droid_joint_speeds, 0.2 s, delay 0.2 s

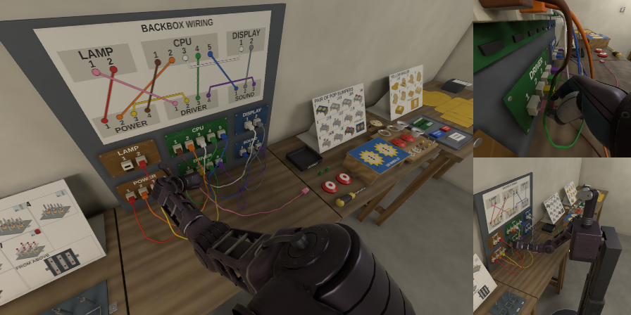R joints 34 0 4 55 -54 -74 136, 601 -325 970, 62 -29 -73, -44 -90 -1, 3, tips 8 33 103, 12 58 106, 5 38 52, -9 36 47, -18 36 42. Torso joints 852. Base. Head -47 43. Camera 104 -63 1578, 50 -54 -68, -74 -68 0

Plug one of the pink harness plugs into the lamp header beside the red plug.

[-0.09, -0.01, -0.04, 0.07, -0.10, 0.01, 0.13, 1.00, 0.000, 0.000, 0.000, 0.000, 0.000, 0.000, 0.000, 0.000, 0.000, 0.000, 0.000, 0.000, 0.000, 0.000, 0.000, 0.000, 0.000, 0.000, 0.00, 0.00, 0.00]
